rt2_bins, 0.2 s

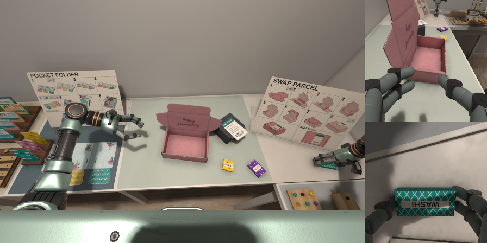R 368 -698 817, 1 0 -100, 14 99 0, 81, tips 0 -50 146, 12 48 147, -12 47 147. L 467 191 969, -1 -88 -47, -100 1 0, 34, tips 0 26 145, 12 -25 147, -12 -25 147. Base. Head 0 56. Camera 124 -1 1545, 56 0 -83, 0 -100 0

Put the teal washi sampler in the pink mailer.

0 128 128 129 128 128 128 122 128 130 127 128 127 127 128 126 127 128 128 128 128 128 128 187 128 128 128 128 128 128 128 128 128 128 128 128 128 128
